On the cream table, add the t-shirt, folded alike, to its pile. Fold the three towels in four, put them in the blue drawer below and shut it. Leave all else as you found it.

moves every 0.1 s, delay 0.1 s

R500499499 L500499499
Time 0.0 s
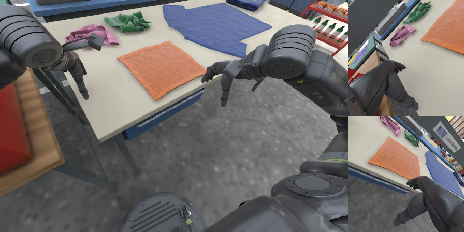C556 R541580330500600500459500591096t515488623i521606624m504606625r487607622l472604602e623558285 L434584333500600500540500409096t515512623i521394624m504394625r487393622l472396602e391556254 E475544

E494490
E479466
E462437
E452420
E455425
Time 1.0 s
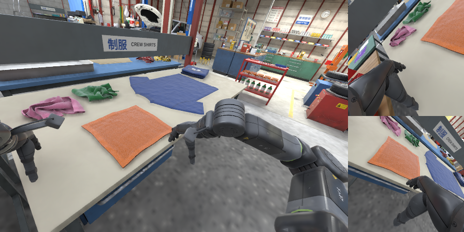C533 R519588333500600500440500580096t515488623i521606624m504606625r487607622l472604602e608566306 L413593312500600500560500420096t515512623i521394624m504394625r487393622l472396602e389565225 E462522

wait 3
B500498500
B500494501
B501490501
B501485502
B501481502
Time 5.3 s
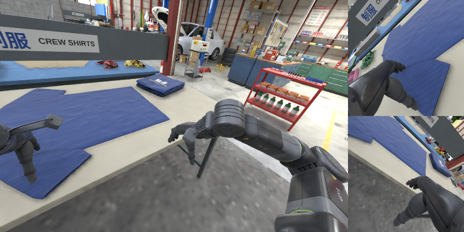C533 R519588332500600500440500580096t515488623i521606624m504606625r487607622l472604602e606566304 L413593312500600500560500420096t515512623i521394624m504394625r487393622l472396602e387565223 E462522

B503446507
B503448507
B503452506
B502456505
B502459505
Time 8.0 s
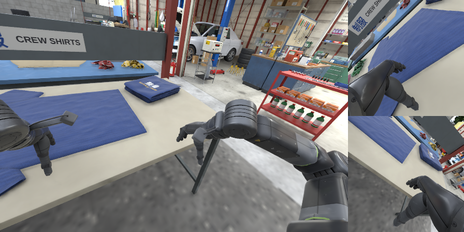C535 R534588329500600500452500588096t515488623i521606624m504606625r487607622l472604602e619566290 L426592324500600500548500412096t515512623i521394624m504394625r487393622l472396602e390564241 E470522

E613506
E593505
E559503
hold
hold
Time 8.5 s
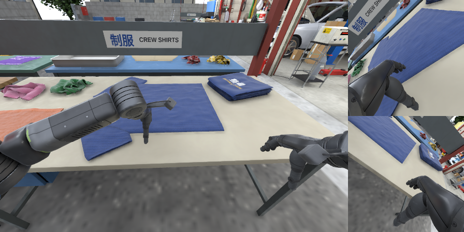C538 R578586301500600500499500600096t515488623i521606624m504606625r487607622l472604602e635564227 L480591346500600500501500400096t515512623i521394624m504394625r487393622l472396602e410562290 E499524

hold
hold
hold
hold
R497499506t500502501i500498501m500497500r500497500l500498501 L493499497t500498501i500502501m500503500r500503500l500502501
R493499515t500508501i500492501m500492500r500492500l500494503 L486499495t500492501i500508501m500508500r500509500l500506503
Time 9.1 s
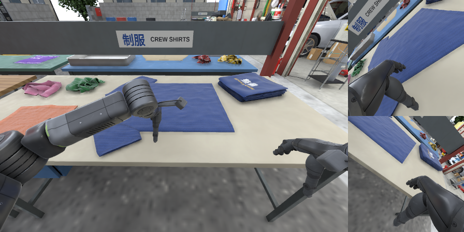C538 R580586300500600500501500600096t515488623i521605624m504606625r487606622l472604603e635566226 L482591346500600500499500400096t515512623i521395624m504394625r487394622l472396603e411563292 E500524

R488500526t500511501i500489501m500488500r500488500l500492504 L477500493t500489501i500511501m500512500r500512500l500508504
R485501532t500512500i500487500m500488500r500488500 L472500492t500488500i500513500m500512500r500512500
R484501535t500512500i500489500m500488500r500488500l501495502 L469500490t500488500i500511500m500512500r500512500l501505502
R484502535t500505501i500498500m500498500r500494500l501494503 L470500489t500495500i500502500m500502500r500506500l501506503
R485503535t501521499i500490500m500493499r500494500l500492503 L470500489500501500500t501479499i500510500m500507499r500506500l500508503
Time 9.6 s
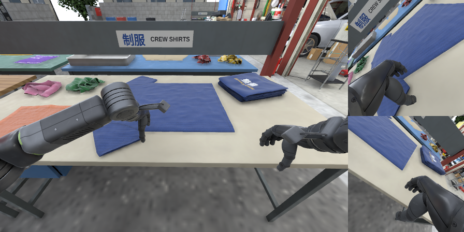C538 R573587316500600500501500600069t515505624i521589626m504589625r488589622l472594607e625579248 L469591342500600500499500400069t515495624i521411626m504411625r488412622l472406607e399564285 E500524

R486504535t500504500i500496500m500496500r500497500 L470500490t500496500i500504500m500504500
R486504534501501500500t500511499i500494500l500496501 L470501491t500487500i500507500m500505500l500504501e476498481
R486505535t499493500i500501500 L471501490t499506500i500499500
R486505535 L470501490
R487506534t500494500e477506525 L471502490t500507500
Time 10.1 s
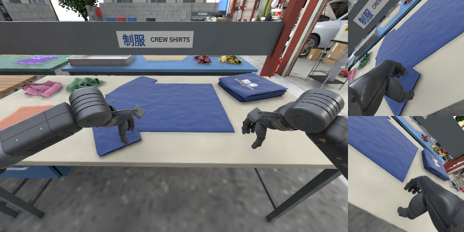C538 R566591335500600500502500600059t515511624i521584626m504585625r488586622l472587609e614583264 L454593338500600500498500400057t515488624i521416626m504415625r488415622l472413609e386564275 E500524

R487506534 L471502490
R487508534 L472504490
R488508534 L472506490
R489511533 L473509490
R491509527 L478508492
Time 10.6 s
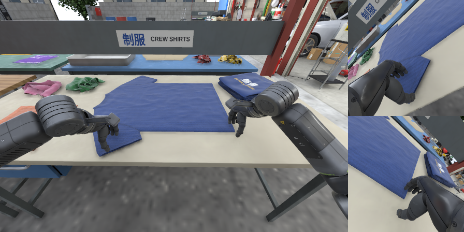C538 R561594351500600500502500600061t515509624i521584626m504585625r488586622l472587609e606584272 L440595333500600500498500400060t515491624i521416626m504415625r488415622l472413609e378565265 E500524

R493507519 L484506494
R497503510 L492503496
hold
hold
R501499498500501500500
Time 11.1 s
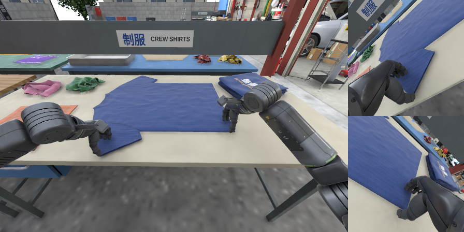C538 R558597359500600500502500600061t515509624i521584626m504585625r488586622l472587609e600583277 L435597332500600500498500400060t515491624i521416626m504415625r488415622l472413609e373565258 E500524

hold
R500499499
hold
hold
R500498499 L501497499
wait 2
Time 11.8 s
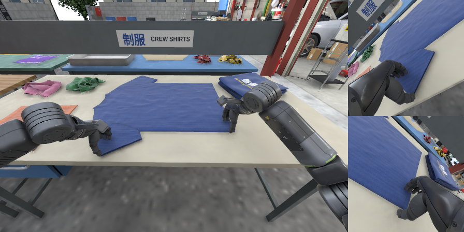C538 R558597359500600500502500600061t515509624i521584626m504585625r488586622l472587609e600583277 L435597332500600500498500400060t515491624i521416626m504415625r488415622l472413609e373565258 E500524

hold
R501500499 L500501499
R501502499 L500503499
R501505498 L500505498
R500507499 L500506499
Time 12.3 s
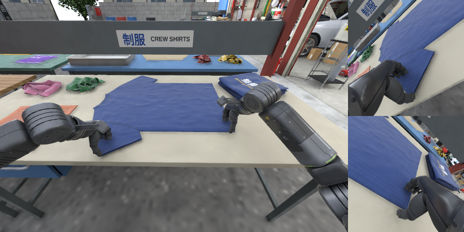C538 R559598358500600500502500600061t515509624i521584626m504585625r488586622l472587609e601584277 L435598332500600500498500400060t515491624i521416626m504415625r488415622l472413609e373565258 E500524

R500508499 L500508499
R500508499e497507498 L500508499
R501506499 L500506499
R500505499 L500505499
Li500499500
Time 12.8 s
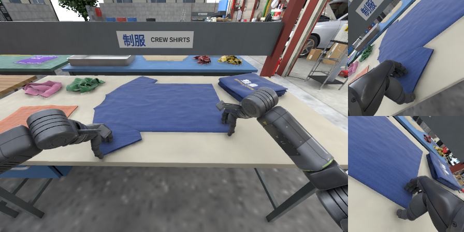C538 R558601359500600501502499600061t515509624i521584626m504585625r488586622l472587609e600586276 L435601332500600501498501400060t515491624i521416625m504415625r488415622l472413609e373567258 E500524

R500505499m500499500 Lm500499501
Ri500501500
Rm500499501
hold
R501503499t500505500i500495500m500495501r500495500l500496500 Lt500495500i500505500m500505501r500505500l500504500
R501502499 L501502499
R501501499t500505500m500495500r500495500l500496500 L501501499m500505500r500505500l500504500
R500501498t500504500i500495500m500495500r500495500l500496500 Lt500496500i500505500m500505500r500505500l500504500
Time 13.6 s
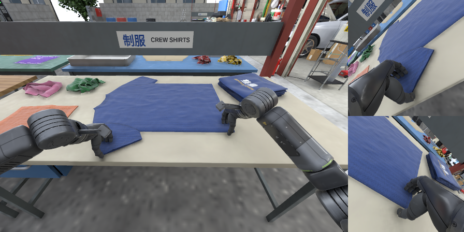C538 R559601359500600502502498600054t515513624i521581625m504582625r488582622l472583609e600586276 L435601333500600502498502400054t515487624i521419625m504419625r488419622l472417609e373567258 E500524

Rt500504500i500495500m500495500r500495500l500496500 L500501497t500496500i500505500m500505500r500505500l500504500
Rt500504500i500495500m500495500r500495500l500496500 Lt500496500i500505500m500505500r500505500l500504500
Rt500504500i500495500m500495500r500495500l500496500 Lt500496500i500505500m500505500r500505500l500504500
Rt500504500i500495500m500495500r500495500l500496500 Lt500496500i500505500m500505500r500505500l500504500
Rt500504500i500495500m500495500r500495500l500496500 Lt500496500i500505500m500505500r500505500l500504500
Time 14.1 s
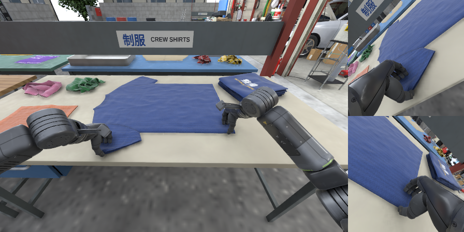C538 R558601359500600501502499600042t515518624i521576625m504576625r488574622l472577609e600586276 L435601332500600501498501400043t515482624i521424625m504425625r488426622l472423609e373567258 E500524

Rt500504500i500495500m500495500r500495500l500496500 Lt500496500i500505500m500505500r500505500l500504500
Rt500504500i500495500m500496500r500495500l500496500 Lt500496500i500505500m500505500r500505500l500504500
Rt500504500i500495500m500495500r500495500l500495500 Lt500495500i500505500m500505500r500505500l500505500
Rt500504500i500495500m500496500r500495500l500495500 Lt499495500i500505500m500505500r500505500l500505500
Rt500504500i500495500m500496500r500495500l500495500 Lt499495500i500506500m500505500r500505500l500505500
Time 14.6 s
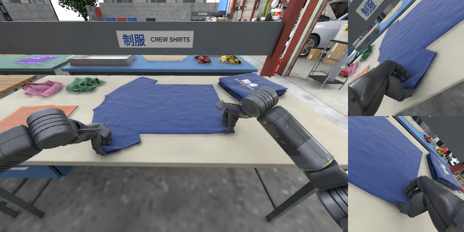C538 R558601359500600501502499600030t515524624i521569625m504569625r488566622l472571609e600586276 L435601332500600501498501400030t516476625i521431626m504432625r488434622l472430609e373567258 E500524

Rt500505500i500495500m500496500r500495500l500495500 Lt500495500i500506500m500505500r500505500l500505500
Rt499505500i500494500m500496500r500495500l500494500 Lt500495500i500506500m500505500r500505500l500506500
Rt499505500i500494500m500496500r500495500l500494500 Lt500495500i500506500m500505500r500505500l500506500
Rt500505500i500494500m500496500r500494500l500494500 Lt500495500i500506500m500505500r500505500l500506500
Rt500505500i500494500m500496501r500494500l501494500 Lt500495500i500506500m500505500r500505500l501506500
